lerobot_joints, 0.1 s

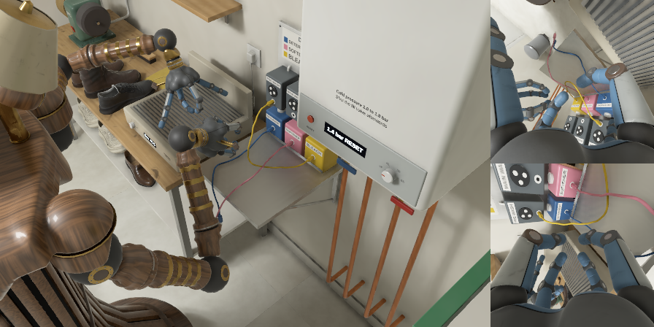R joints -3 35 -51 124 0 -97 -108, 627 200 1061, 72 38 -58, -69 36 -63, 40, tips 0 -30 179, 30 0 179, 0 30 179, -29 0 178. L joints 84 82 -81 113 -71 82 130, 575 385 1061, 9 -49 -86, -16 85 -50, 29, tips 0 24 163, 144 0 160, 0 -24 163, -146 0 158. Torso joints 307. Base. Camera 144 -917 2115, 31 64 -70, 88 -47 -4
{"right_j1.pos": -2.6, "right_j2.pos": 34.5, "right_j3.pos": -50.6, "right_j4.pos": 124.2, "right_j5.pos": 0.1, "right_j6.pos": -97.2, "right_j7.pos": -107.9, "right_grip.pos": 21, "right_thumb_x.pos": 0.0, "right_thumb_y.pos": -30.0, "right_thumb_z.pos": 178.7, "right_index_x.pos": 29.9, "right_index_y.pos": 0.2, "right_index_z.pos": 178.7, "right_middle_x.pos": 0.2, "right_middle_y.pos": 30.0, "right_middle_z.pos": 179.0, "right_ring_x.pos": -29.3, "right_ring_y.pos": 0.0, "right_ring_z.pos": 178.5, "left_j1.pos": 83.9, "left_j2.pos": 82.3, "left_j3.pos": -81.0, "left_j4.pos": 113.3, "left_j5.pos": -70.6, "left_j6.pos": 81.7, "left_j7.pos": 129.8, "left_grip.pos": 15, "left_thumb_x.pos": 0.0, "left_thumb_y.pos": 24.0, "left_thumb_z.pos": 162.7, "left_index_x.pos": 143.6, "left_index_y.pos": 0.1, "left_index_z.pos": 159.8, "left_middle_x.pos": 0.1, "left_middle_y.pos": -24.1, "left_middle_z.pos": 162.7, "left_ring_x.pos": -145.7, "left_ring_y.pos": -0.2, "left_ring_z.pos": 157.8, "t1.pos": 307.0, "forward.pos": 0.0, "left.pos": 0.0, "turn_left.pos": 0.0}

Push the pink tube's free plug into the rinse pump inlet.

{"right_j1.pos": -4.4, "right_j2.pos": 30.8, "right_j3.pos": -47.6, "right_j4.pos": 128.5, "right_j5.pos": 0.4, "right_j6.pos": -103.2, "right_j7.pos": -99.1, "right_grip.pos": 21, "right_thumb_x.pos": 0.0, "right_thumb_y.pos": -30.1, "right_thumb_z.pos": 178.7, "right_index_x.pos": 30.0, "right_index_y.pos": 0.3, "right_index_z.pos": 178.7, "right_middle_x.pos": 0.2, "right_middle_y.pos": 30.3, "right_middle_z.pos": 179.2, "right_ring_x.pos": -29.3, "right_ring_y.pos": 0.0, "right_ring_z.pos": 178.4, "left_j1.pos": 83.9, "left_j2.pos": 82.3, "left_j3.pos": -81.0, "left_j4.pos": 113.3, "left_j5.pos": -70.7, "left_j6.pos": 81.7, "left_j7.pos": 129.8, "left_grip.pos": 15, "left_thumb_x.pos": 0.0, "left_thumb_y.pos": 23.9, "left_thumb_z.pos": 162.7, "left_index_x.pos": 146.4, "left_index_y.pos": 0.1, "left_index_z.pos": 157.4, "left_middle_x.pos": 0.1, "left_middle_y.pos": -24.3, "left_middle_z.pos": 162.7, "left_ring_x.pos": -145.1, "left_ring_y.pos": -0.2, "left_ring_z.pos": 158.1, "t1.pos": 307.0, "forward.pos": 0.0, "left.pos": -0.1, "turn_left.pos": 0.0}
